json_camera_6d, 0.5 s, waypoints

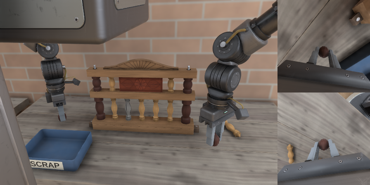R 237 146 686, 3 91 41, -80 27 -53, 31. L -323 99 920, 4 91 41, 40 36 -85, 32. Camera 495, -4 -91 -41
{"right": {"position": [0.237, 0.146, 0.686], "rotation": [0.593, 0.315, -0.741, -0.805, 0.267, -0.530], "gripper": 0.031}, "left": {"position": [-0.323, 0.099, 0.920], "rotation": [0.918, -0.194, 0.346, 0.395, 0.359, -0.846], "gripper": 0.032}}

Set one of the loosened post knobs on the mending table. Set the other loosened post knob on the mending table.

{"right": {"position": [0.239, 0.196, 0.706], "rotation": [0.552, 0.322, -0.769, -0.833, 0.255, -0.491], "gripper": 0.016}, "left": {"position": [-0.323, 0.120, 0.930], "rotation": [0.917, -0.197, 0.346, 0.396, 0.361, -0.844], "gripper": 0.016}}
